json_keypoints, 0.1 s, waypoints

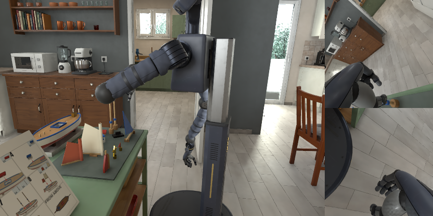R 89 -339 417, -56 -15 -81, 83 -6 -56, 31, tips 15 24 124, 21 70 125, 4 70 125, -12 70 122, -28 73 110. L 443 -31 963, 20 6 -98, -54 84 -6, 11, tips 15 -28 124, 15 -65 125, 6 -44 74, -10 -40 66, -21 -39 60. Base. Camera -252 1135 1286, 36 -89 -27, -93 -38 1
{"right": {"points": [156.2, -320.1, 514.4, 67.9, -337.1, 431.0, 109.9, -340.0, 402.6], "thumb": [15.1, 24.0, 124.0], "index": [20.9, 69.6, 125.1], "middle": [4.1, 69.9, 124.8], "ring": [-12.4, 70.4, 121.7], "little": [-27.7, 72.7, 109.6]}, "left": {"points": [419.2, -38.1, 1080.6, 434.6, -17.5, 962.4, 451.4, -44.0, 964.1], "thumb": [14.7, -27.8, 124.4], "index": [15.5, -64.8, 125.2], "middle": [6.3, -43.7, 74.1], "ring": [-9.5, -39.9, 66.2], "little": [-20.8, -39.3, 59.7]}, "base": [0.0, 0.0, 0.000]}

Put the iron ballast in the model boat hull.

{"right": {"points": [154.7, -320.4, 515.4, 67.6, -337.2, 430.7, 109.7, -340.0, 403.0], "thumb": [15.2, 23.7, 124.0], "index": [20.9, 69.7, 125.1], "middle": [4.1, 70.0, 124.9], "ring": [-12.5, 71.2, 121.7], "little": [-27.5, 72.7, 109.6]}, "left": {"points": [434.3, 20.2, 1082.3, 437.4, 34.1, 962.1, 456.3, 8.8, 963.8], "thumb": [14.7, -27.8, 124.5], "index": [15.0, -65.6, 125.3], "middle": [6.2, -43.6, 74.1], "ring": [-9.6, -39.9, 66.3], "little": [-21.4, -39.0, 58.8]}, "base": [0.2, 0.0, -0.001]}
